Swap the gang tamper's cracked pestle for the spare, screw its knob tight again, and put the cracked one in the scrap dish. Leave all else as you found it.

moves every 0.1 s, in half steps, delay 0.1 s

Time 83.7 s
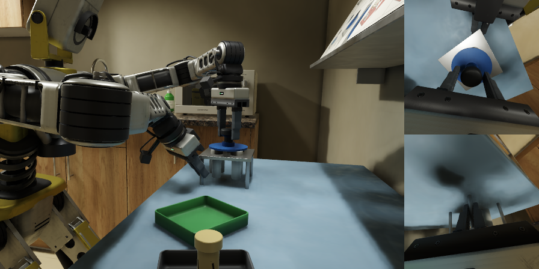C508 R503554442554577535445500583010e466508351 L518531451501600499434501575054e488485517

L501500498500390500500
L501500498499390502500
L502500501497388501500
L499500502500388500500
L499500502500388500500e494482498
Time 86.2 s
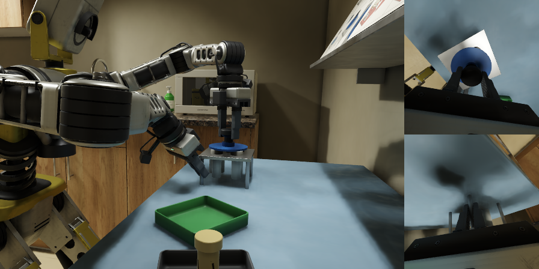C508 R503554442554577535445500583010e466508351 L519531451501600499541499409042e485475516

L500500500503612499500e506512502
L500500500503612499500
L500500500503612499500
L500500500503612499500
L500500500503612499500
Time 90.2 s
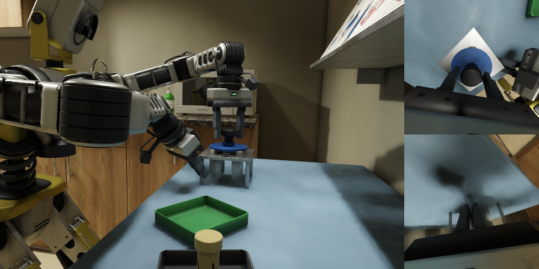C508 R503554442554577535445500583010e466508351 L519532451501600500417500445054e487481516

L500500500498388499500
L500500500499388502500
L500500500499388502500
L500500500500388500500
L500500500500388500500e493478495
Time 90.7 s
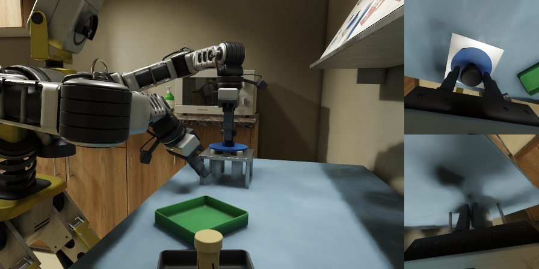C508 R503554442554577535445500583010e466508351 L519532451501600500504500400054e485477516

L500500500499388502500
L500500500498390499500
L500500500500390500500
L500500500499388502500
L501500498499396502500
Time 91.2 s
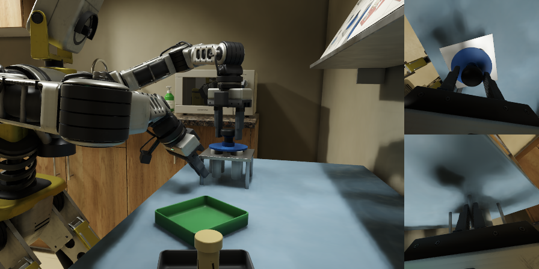C508 R503554442554577535445500583010e466508351 L519532451500600499587499451054e484472515

L500500500500434500500
L500500500500482500476
L500500500500540500500e499502502
L500500500500584500500
L500500500500604500500
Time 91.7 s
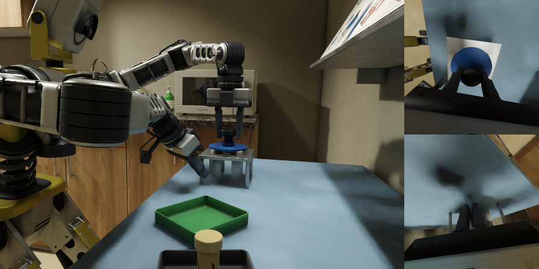C508 R503554442554577535445500583010e466508351 L519532451500600499587499450042e483472515

L500500500501608498500
L500500500501610498500
L500500500501610498500
L500500500501608498500
L500500500501608498500e504510501
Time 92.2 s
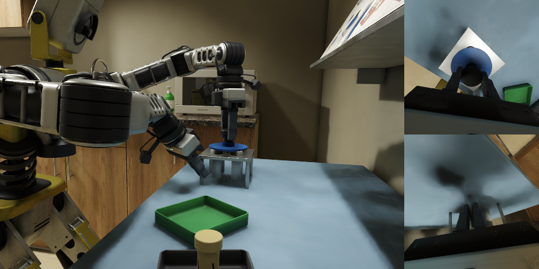C508 R503554442554577535445500583010e466508351 L518532451500600499506499400042e485477516

L501500498501608498500
L501500498501608498500
L501500498501608498500
L501500498501610498500
L501500498501610498500
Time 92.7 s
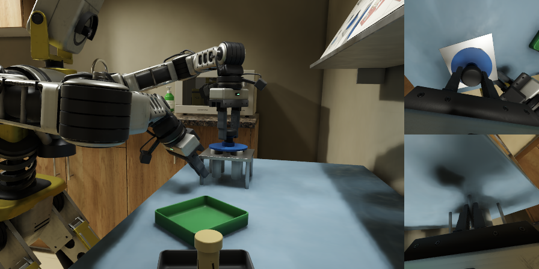C508 R503554442554577535445500583010e466508351 L519532452500600499419499441042e487481517

L501500498501608498500e503506499
L501500498501608496500
L501500498501610496500
L499500497499610496500
L499500497499608496500
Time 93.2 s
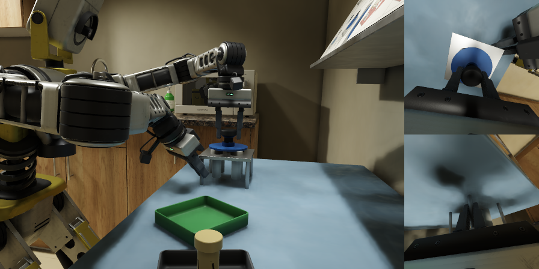C508 R503554442554577535445500583010e466508351 L519532452500600500406500535042e488484517

L499500497499608497500
L499500497499610497500
L499500497499610497500e501506503
L499500497499606497500
L499500497498592499500
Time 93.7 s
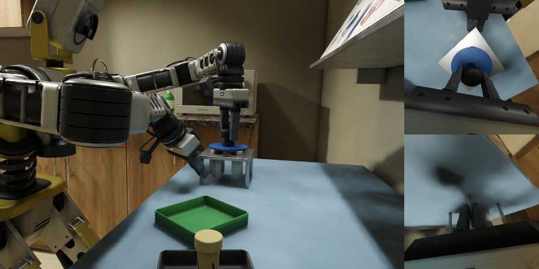C508 R503554442554577535445500583010e466508351 L519532452500600500477500597042e488487516

L498500499498576499500
L498500499498558499500
L498500499498544499500
L498500499498532499500
L498500499498522499500
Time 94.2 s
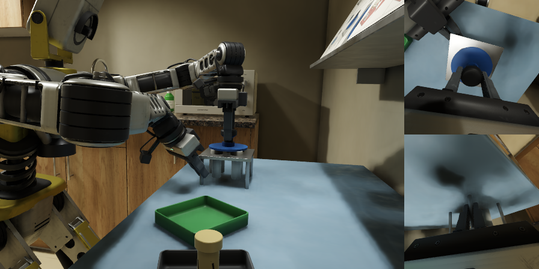C508 R503554442554577535445500583010e466508351 L519532451501600500526500597042e489488516

L498500499499514502500
hold
hold
R500500500501498498530 L498500499498502499522
hold
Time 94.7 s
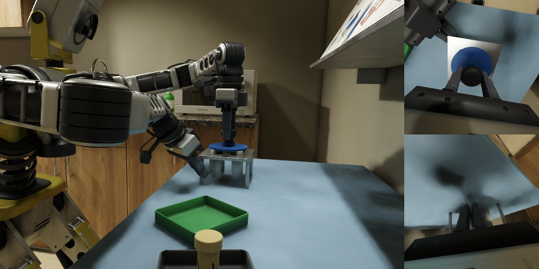C508 R503554442554576536445500583028e466508351 L519532451501600500531500595053e489488517

R498500499500500500500
R500500500 L500500500499500502500
R498498499 L500498500
R489486494 L500482500
R479472486500500500517 L500460500500500500510
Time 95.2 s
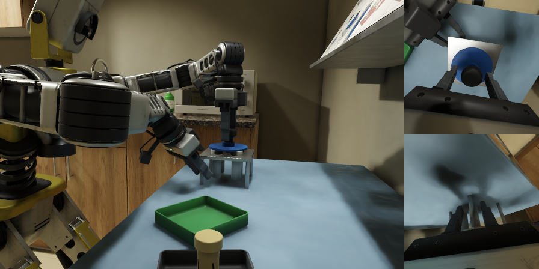C508 R502553441554576536445500583040e466507350 L519531451501600499531501595064e489488517

R464460468 L500434500
R451456453500500500535 L500416500500500500520e488450487
R442460441 L498408499e481434483
R442468441500500500512 L497410501502500501506e477434481
R455478452 L500430500e480450484
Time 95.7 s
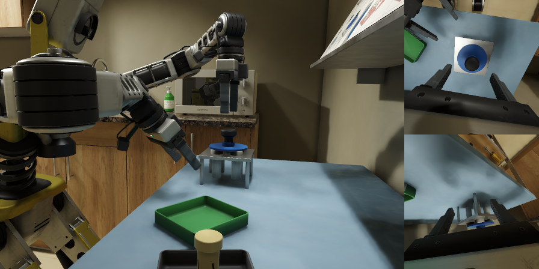C508 R490543429554576536445500583095e456501337 L518509451500600499531501595095e485475513

R471484469 L500454500e488468487
R486492485 L502478501e491482495
hold
hold
hold
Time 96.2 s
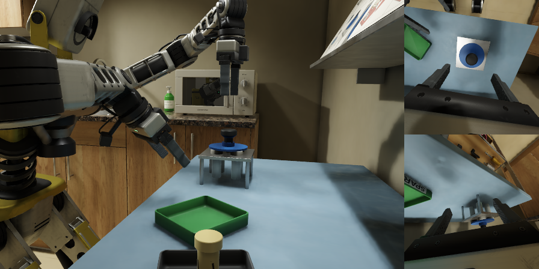C508 R486540425554576536445500583095e451500333 L519503451500600500532500595095e483470511

hold
hold
hold
hold
hold
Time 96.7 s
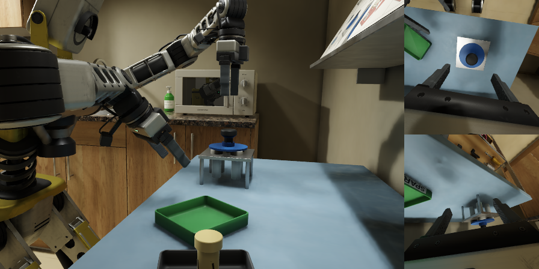C508 R486540425554576536445500583095e451500333 L518503451500600500531500595095e483470511

hold
hold
hold
hold
hold
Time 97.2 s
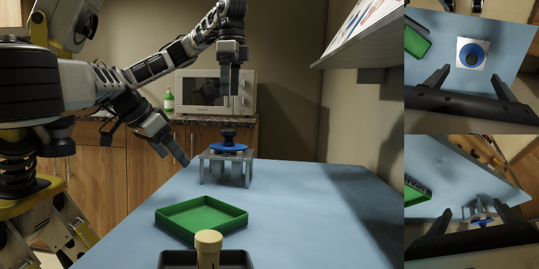C508 R486540425554576536445500583095e451500333 L518503451500600500531500595095e483470511

done
